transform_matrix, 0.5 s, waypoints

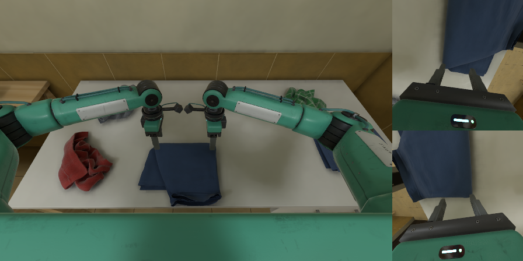R 491 -62 894, -22 0 -98, 98 1 -22, 60. L 493 152 895, -22 0 -98, -98 0 22, 60. Base. Head 0 54. Camera 129 1 1476, 58 0 -82, 0 -100 0
right matrix: -0.006 0.975 -0.222 0.491 1.000 0.006 0.000 -0.062 0.001 -0.222 -0.975 0.894; gripper: 0.060
left matrix: -0.001 -0.975 -0.222 0.493 -1.000 0.001 0.004 0.152 -0.004 0.222 -0.975 0.895; gripper: 0.060
base: 0.000 0.000 0.000
head: 0.000 0.950

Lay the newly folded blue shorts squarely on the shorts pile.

right matrix: -0.006 0.966 -0.259 0.518 1.000 0.006 -0.001 -0.060 0.001 -0.259 -0.966 0.876
left matrix: -0.002 -0.967 -0.255 0.520 -1.000 0.001 0.002 0.160 -0.002 0.255 -0.967 0.877
head: -0.001 0.950
